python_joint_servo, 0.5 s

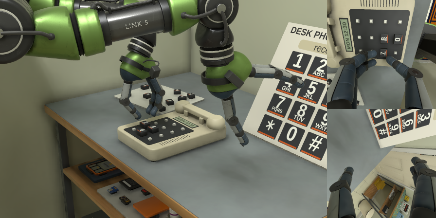R joints 10 -6 105 0 -91 0, 534 -300 1011, 72 -12 -68, 67 -12 73, 126, tips 0 -75 146, 12 74 147, -12 74 147. L joints -23 5 80 22 -113 33, 408 37 914, 9 -6 -99, -99 -14 -8, 21, tips 0 19 145, 12 -19 146, -12 -18 146. Torso joints 838. Base. Camera 23 -1002 1339, 36 86 -35, 92 -40 -3
right.servo_j([0.174, -0.103, 1.824, 0.004, -1.596, 0.001])
right.gripper.move(0.126)
right.move_thumb(0.000, -0.075, 0.146)
right.move_index(0.012, 0.074, 0.147)
right.move_middle(-0.012, 0.074, 0.147)
left.servo_j([-0.404, 0.091, 1.394, 0.385, -1.980, 0.580])
left.gripper.move(0.021)
left.move_thumb(0.000, 0.019, 0.145)
left.move_index(0.012, -0.019, 0.146)
left.move_middle(-0.012, -0.018, 0.146)
torso.move(0.838)
base.move(0.000, 0.000, 0.000)

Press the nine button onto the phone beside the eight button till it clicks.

right.servo_j([0.174, -0.101, 1.820, 0.004, -1.596, 0.000])
left.servo_j([-0.158, -0.222, 1.774, 0.197, -1.684, 0.184])
left.gripper.move(0.024)
left.move_thumb(0.000, 0.021, 0.145)
left.move_index(0.012, -0.020, 0.146)
left.move_middle(-0.012, -0.020, 0.146)
